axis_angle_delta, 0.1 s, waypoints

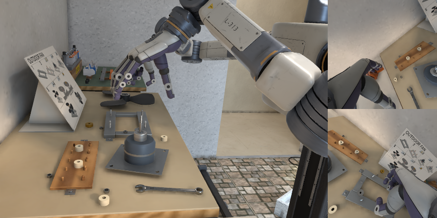R 544 -213 177, -7 0 -100, 100 -5 -7, 24, tips 16 19 110, 17 71 107, 6 44 73, -10 40 65, -21 39 59. L 567 186 258, 0 0 -100, -100 0 0, 96, tips 15 12 123, 21 -106 124, 4 -106 125, -13 -107 122, -28 -104 102. Base. Camera 625 777 414, -16 -94 -31, -99 15 6

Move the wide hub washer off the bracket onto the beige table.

right position: 0.0 1.3 -7.6; rotation: 0.03 -0.61 0.79 0.6; gripper: 2.3; thumb: 0.0 0.0 -0.4; index: -0.1 0.3 0.1; middle: 0.0 0.0 0.1; ring: 0.0 0.0 0.1; little: 0.0 0.0 0.0
left position: 0.0 0.0 0.0
